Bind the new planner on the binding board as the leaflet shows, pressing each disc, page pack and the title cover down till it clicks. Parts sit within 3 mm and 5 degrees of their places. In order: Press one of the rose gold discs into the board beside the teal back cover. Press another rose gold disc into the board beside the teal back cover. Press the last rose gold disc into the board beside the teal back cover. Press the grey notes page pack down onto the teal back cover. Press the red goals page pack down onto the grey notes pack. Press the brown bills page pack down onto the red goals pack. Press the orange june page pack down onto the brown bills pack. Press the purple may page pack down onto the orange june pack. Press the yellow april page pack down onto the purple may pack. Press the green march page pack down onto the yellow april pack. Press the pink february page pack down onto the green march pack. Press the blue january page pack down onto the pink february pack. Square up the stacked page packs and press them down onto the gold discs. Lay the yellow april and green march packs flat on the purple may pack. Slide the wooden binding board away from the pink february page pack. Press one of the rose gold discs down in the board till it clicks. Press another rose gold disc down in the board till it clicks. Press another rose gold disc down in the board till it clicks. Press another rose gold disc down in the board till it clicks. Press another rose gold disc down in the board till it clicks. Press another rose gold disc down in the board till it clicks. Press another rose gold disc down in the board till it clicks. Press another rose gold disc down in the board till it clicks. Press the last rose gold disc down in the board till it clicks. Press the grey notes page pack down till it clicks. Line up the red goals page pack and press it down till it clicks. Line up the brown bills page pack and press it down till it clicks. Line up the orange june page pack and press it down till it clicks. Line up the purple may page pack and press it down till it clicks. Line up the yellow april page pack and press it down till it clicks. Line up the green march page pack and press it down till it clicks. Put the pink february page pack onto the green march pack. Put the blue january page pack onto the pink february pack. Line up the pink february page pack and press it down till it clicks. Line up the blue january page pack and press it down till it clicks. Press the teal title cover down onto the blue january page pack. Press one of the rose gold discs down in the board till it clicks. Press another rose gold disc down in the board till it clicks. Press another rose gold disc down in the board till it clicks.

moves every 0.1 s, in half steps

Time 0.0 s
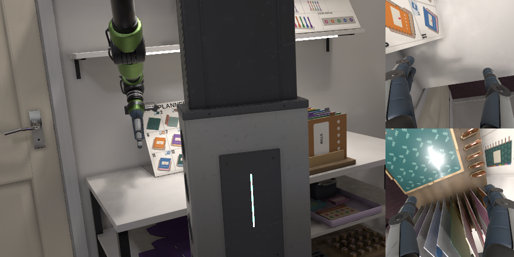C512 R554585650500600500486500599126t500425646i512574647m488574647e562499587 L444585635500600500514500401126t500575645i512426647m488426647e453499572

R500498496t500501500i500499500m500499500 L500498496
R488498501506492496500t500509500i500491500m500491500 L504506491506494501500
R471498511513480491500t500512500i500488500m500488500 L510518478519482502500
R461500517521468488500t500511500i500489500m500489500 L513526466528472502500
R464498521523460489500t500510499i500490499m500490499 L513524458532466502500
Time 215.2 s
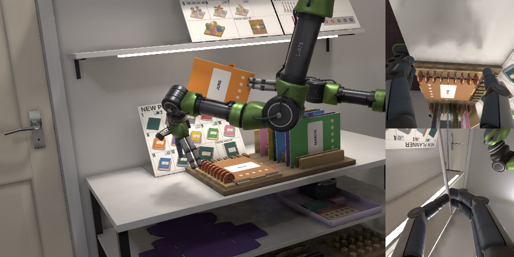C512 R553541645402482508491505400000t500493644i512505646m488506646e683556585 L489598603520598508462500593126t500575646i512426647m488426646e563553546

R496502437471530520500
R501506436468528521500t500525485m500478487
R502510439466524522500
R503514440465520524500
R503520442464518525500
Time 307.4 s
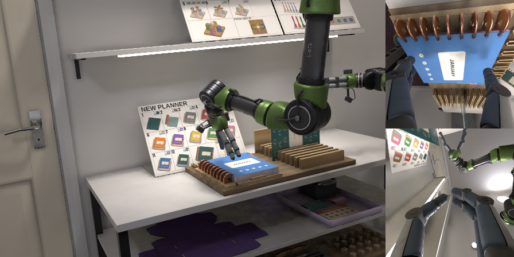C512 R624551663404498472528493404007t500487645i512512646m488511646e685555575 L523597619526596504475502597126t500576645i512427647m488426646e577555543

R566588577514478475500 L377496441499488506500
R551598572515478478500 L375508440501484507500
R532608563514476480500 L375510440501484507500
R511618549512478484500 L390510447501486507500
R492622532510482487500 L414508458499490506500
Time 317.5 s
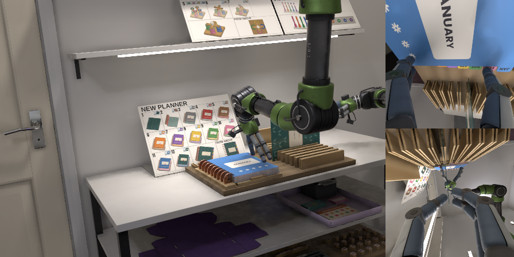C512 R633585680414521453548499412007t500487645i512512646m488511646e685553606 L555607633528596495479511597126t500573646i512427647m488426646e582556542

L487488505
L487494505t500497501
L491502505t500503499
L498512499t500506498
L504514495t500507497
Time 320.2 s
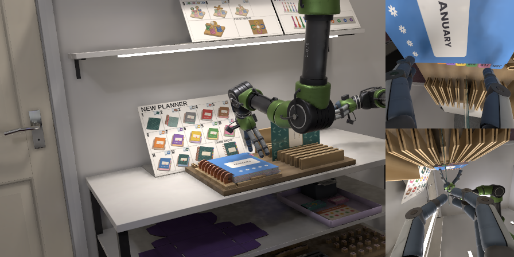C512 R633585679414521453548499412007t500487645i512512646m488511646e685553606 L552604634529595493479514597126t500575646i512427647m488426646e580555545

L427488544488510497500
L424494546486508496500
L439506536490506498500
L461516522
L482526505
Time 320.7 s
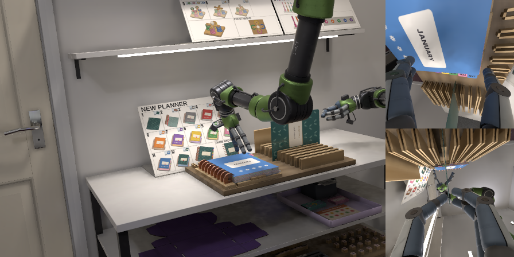C512 R632585680414521453548498412007t500487645i512512646m488511646e685553606 L539604643530594483485522596126t500575646i512427647m488426646e570551561

L493530497
L500524491
L505514489
L505504489
L504500491
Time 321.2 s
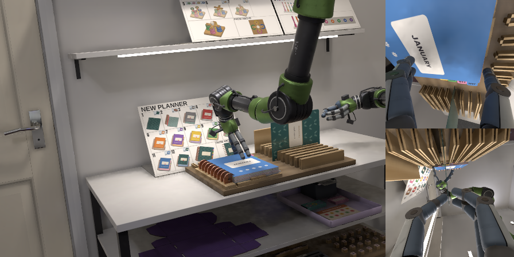C512 R633585680414521453548498412007t500487645i512512646m488511646e685553606 L538608642530594484484522596126t500575646i512427647m488426646e570551560

L504498491
L503498493
hold
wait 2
L502500496
L503500495t500498501
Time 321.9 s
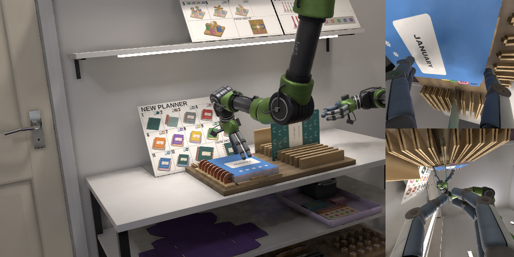C512 R633585680414521453548498412007t500487645i512512646m488511646e685553606 L539608641530594484484522596126t500576645i512427647m488426646e570552559

L503498493
hold
Lt500497501
Lt500496501
L500500496
Lt500495502
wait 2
L499498502t500495502
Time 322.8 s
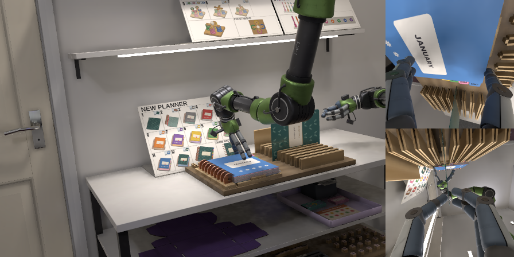C512 R633585680414521453548498412007t500487645i512512646m488511646e685553606 L539608640530594484484522596126t500577645i512427647m488426646e571552559

L497494507
L495482511t500494502
L495468511t500496502
L497470507
Lt500501500
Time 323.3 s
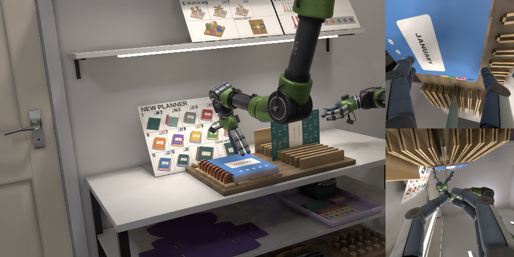C512 R633585679414521453548498412007t500487645i512512646m488511646e685553606 L538604642530594484484522596126t500571647i512427647m488426646e570551561

Lt500503499
hold
Lt500503499
L504498495502500501500
L529492480506498501500
L559490463510494502500
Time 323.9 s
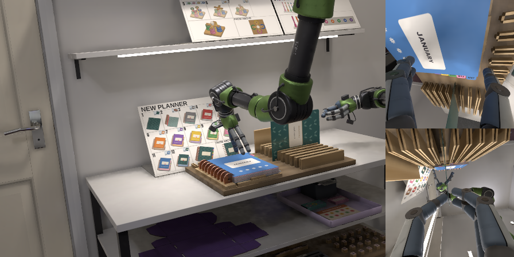C512 R633585680414521453548498412007t500487645i512512646m488511646e685553606 L539604642530594485484521597126t500575646i512427647m488426646e571552559

L582498450512492503500
L585512449512490503500
L561522462
L532522479
L508518493
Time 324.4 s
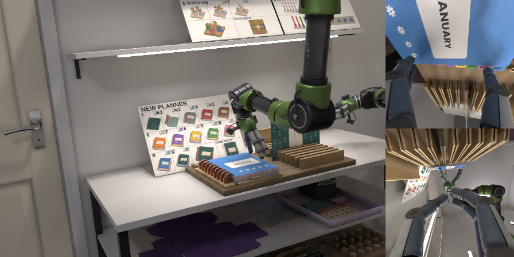C512 R633585679414521453548499412007t500487645i512512646m488511646e685553606 L553605633528596493479514597126t500576646i512427647m488426646e581555544

L502514496
L503508499
L509502500
L513502501t500499500
L513502501500500500500
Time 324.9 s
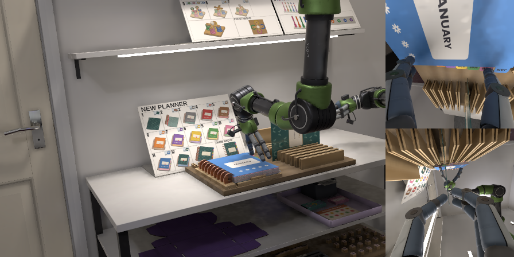C512 R633585679414521453548499412007t500487645i512512646m488511646e685553606 L554607633528596493479513597126t500576645i512427647m488426646e581555543

L510502502
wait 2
L501500498
L501500498
L501498498498502499500
L495492497495504497500
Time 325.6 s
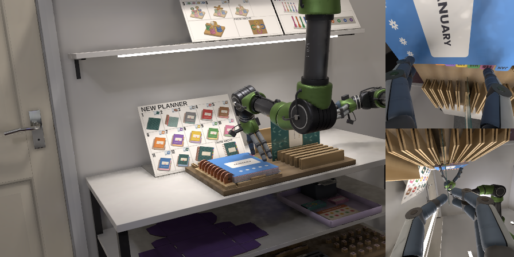C512 R633585680414521453548498412007t500487645i512512646m488511646e685553606 L555607634528596494478513597126t500576645i512427647m488426646e582556543

L490484498493506497500
L483484494t500498501
L484492492496504500500t500499500
L488504492t500501500
L494512493t500501500
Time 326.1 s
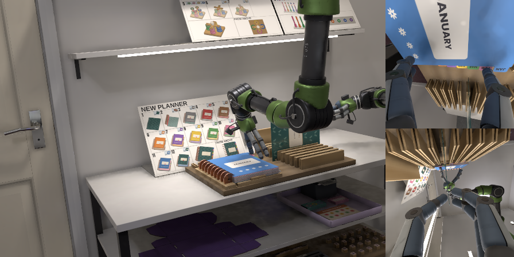C512 R633585680414521453548498412007t500487645i512512646m488511646e685553606 L553606633529595489482517597126t500574646i512427647m488426646e580555546

L501520494
L505522494
L510520493
L512518497
L515516500495500497500
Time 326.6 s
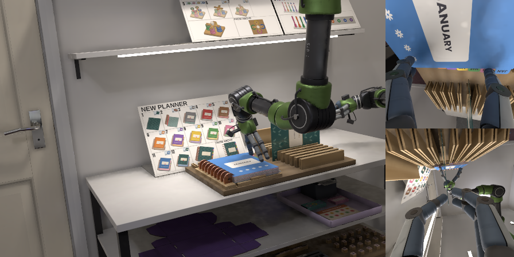C512 R633585679414521453548499412007t500487645i512512646m488511646e685553606 L553607633528596492481514597126t500577645i512427647m488426646e581555544

L517516501t500497501
L515514500
Lt500496501
Lt500495502
Lt500494502
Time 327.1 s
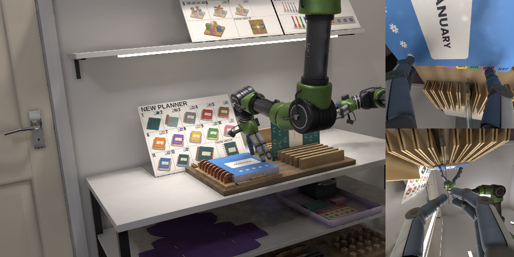C512 R633585679414521453548499412007t500487645i512512646m488511646e685553606 L555608634528596493480513597126t500578644i512427647m488426646e581555543

Lt500493503
hold
Lt500493504
Lt500492504
hold
Lt500491503
L503508495
L497498497t500491504
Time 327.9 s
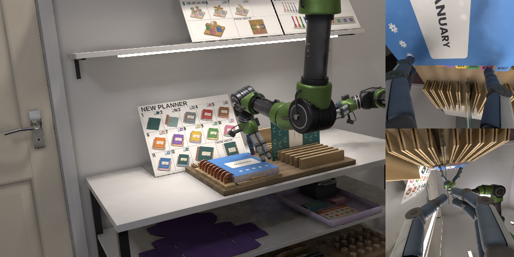C512 R633585679414521453548499412007t500487645i512512646m488511646e685553606 L555608634528596493481513597126t500577645i512427647m488426646e581555544

L495490496t500491504
L494482493t500491504
L497478488
L496476485t500498500
L498480486t500505498
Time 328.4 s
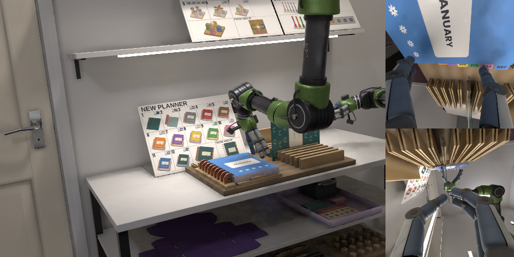C512 R633585680414521453548498412007t500487645i512512646m488511646e685553606 L554604633529595490481516597125t500568648i512427647m488426646e580555545

Lt500507497
hold
hold
hold
L484484491
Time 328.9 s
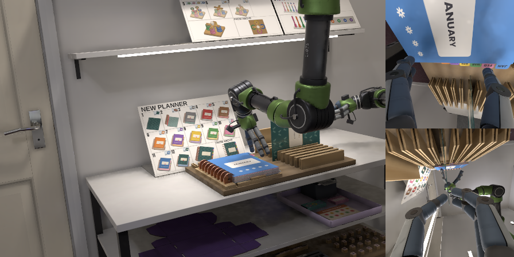C512 R633585680414521453548498412007t500487645i512512646m488511646e685553606 L553603632529595489481517597126t500575646i512427647m488426646e581555544

L466468482
L434456467
L406456455
L384466446502498501500
L375480442505494504500
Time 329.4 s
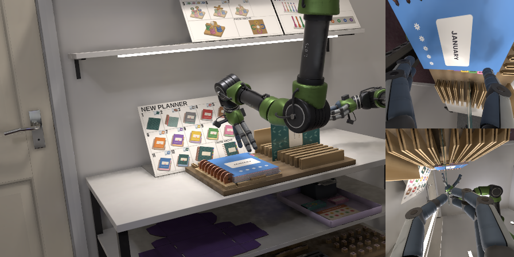C512 R633585680414521453548499412007t500487645i512512646m488511646e685553606 L539596625529595490481516597126t500575646i512427647m488426646e577555546

L372494439508488506500
L372504439509486509500
L372508439511484509500
L372510439511484509500
L372510439511484509500
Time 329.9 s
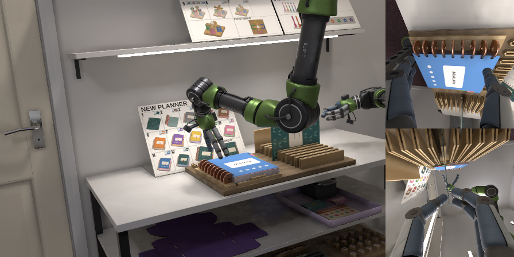C512 R633585679414521453548499412007t500487645i512512646m488511646e685553606 L511596613525597499471508595126t500575646i512427647m488426646e571554546

L375510440511484509500
L394508449509486509500
L417506460507490508500
L452502476
hold
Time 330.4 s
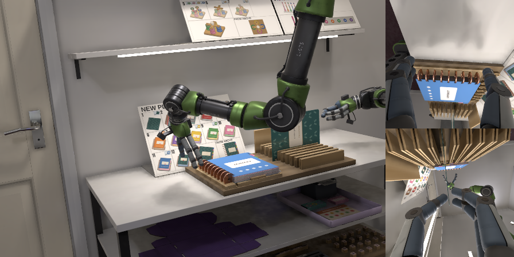C512 R632585679414521453548498412007t500487645i512512646m488511646e685553606 L490598604520598508462500593126t500575646i512427647m488426646e563553546

hold
hold
hold
hold
hold
L504500500
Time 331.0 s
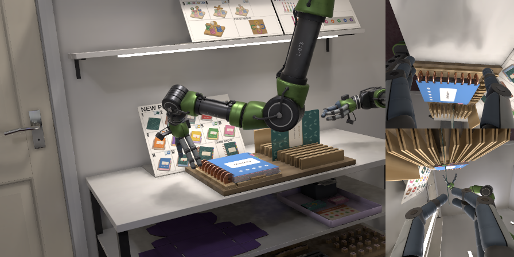C512 R632585679414521453548498412007t500487645i512512646m488511646e685553606 L489598603519598508462500593126t500575646i512427647m488426646e563553546

hold
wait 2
L501498498
hold
L510498502
L528498511501502498500
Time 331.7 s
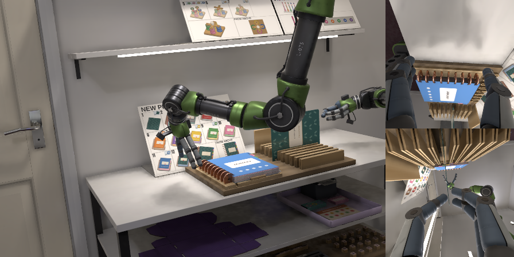C512 R632585679414521453548498412007t500487645i512512646m488511646e685553606 L490598604519598508462500593126t500575646i512427647m488426646e563553546

L557498524499506497500
L586496537500510496500
L608496548500514496500
L617496552501514494500
L621498553501514494500
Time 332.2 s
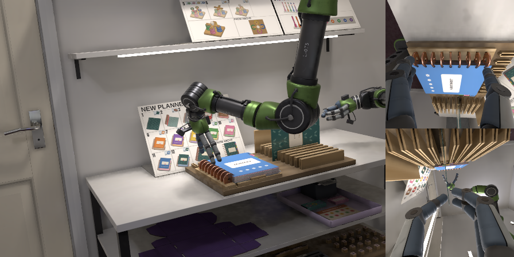C512 R633585679414521453548498412007t500487645i512512646m488511646e685553606 L510597613523597506470502595126t500575646i512427647m488426646e572554544

L619500553499514493500
L619508553
L617516552500506496500
L612526549
L601536544
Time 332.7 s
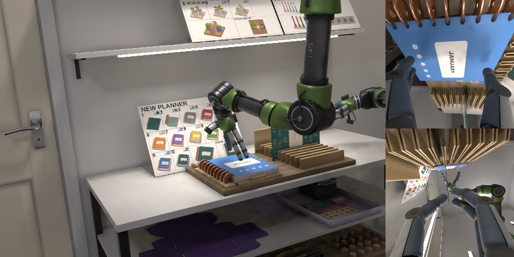C512 R633585680414521453548498412007t500487645i512512646m488511646e685553606 L535601624526597503475503597126t500575646i512427647m488426646e580556541

L581538535
L555536523
L532530512
L514528504
L504524500
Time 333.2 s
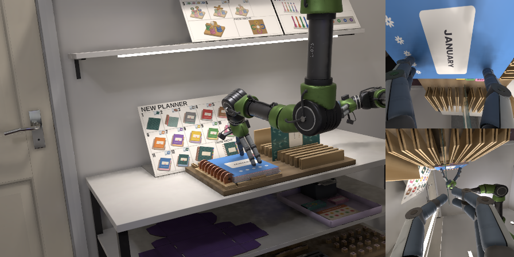C512 R633585680414521453548498412007t500487645i512512646m488511646e685553606 L544608628526596504475503597126t500575646i512427647m488426646e583556538

L501520498
L503514499
L505512498
L509512500
L513512501t500501500
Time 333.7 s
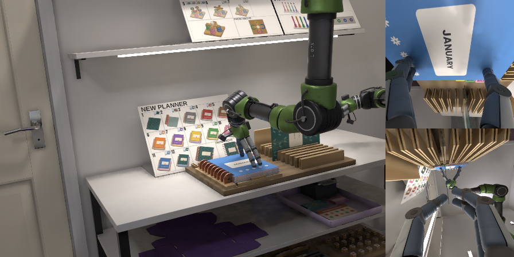C512 R633585679414521453548499412007t500487645i512512646m488511646e685553606 L545609629526597504475502597126t500575645i512425646m488426646e583556538

L513512501
hold
L510510498
Li500505502
hold
Lt500498500i500506502
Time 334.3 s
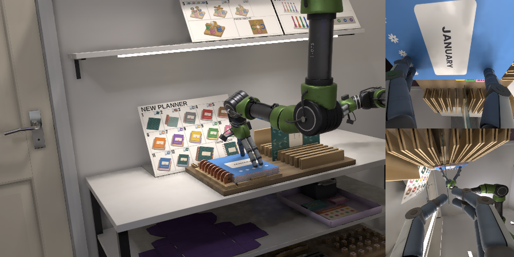C512 R633585679414521453548499412007t500487645i512512646m488511646e685553606 L545609629525597504475502597126t500577645i512423645m488426646e584556538

L505506498t500498501i500507503
L502500496
L494494493t500497501i500508503
L487490490i500508503
L481492489500502500500t500496501
L483500490
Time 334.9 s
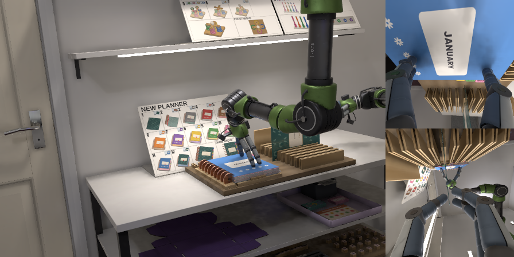C512 R633585680414521453548498412007t500487645i512512646m488511646e685553606 L543608628526596504476503597126t500573646i512431648m488426646e583556538

L490510493t500501500i500498499
L497520497i500496499
L502524496i500495498
L507522499
L512522497i500497499
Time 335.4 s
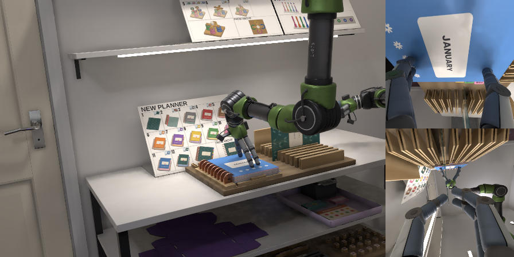C512 R633585679414521453548499412007t500487645i512512646m488511646e685553606 L543609628525597504476502597126t500574646i512427647m488426646e583556539

L518520499t500502499i500497499
L518520499
hold
Li500502501
Lt500499501i500503502
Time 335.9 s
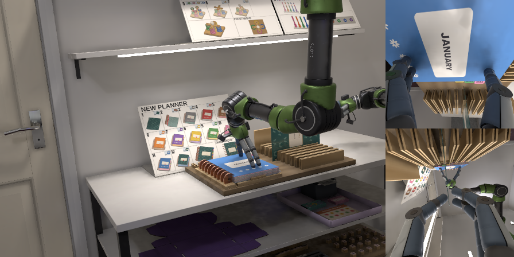C512 R632585679414521453548499412007t500487645i512512646m488511646e685553606 L544609629525597505476502597126t500577645i512421644m488426646e583556538

Li500505502
Li500506503
L509510495t500498501i500507503
L507496494t500497501i500508504
L512484492497502497500i500508504
L520474490496504498500i500508503
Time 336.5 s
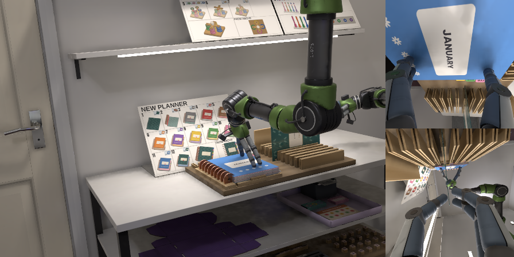C512 R633585680414521453548498412007t500487645i512512646m488511646e685553606 L545608628526597503476503597126t500575645i512427648m488426646e583556538

L540472479493510501500t500497501i500506502
L567478465489518504500t500500501i500499499
L585488453488526503500t500501500i500496498
L591498450485528504500
L574510459488522503500
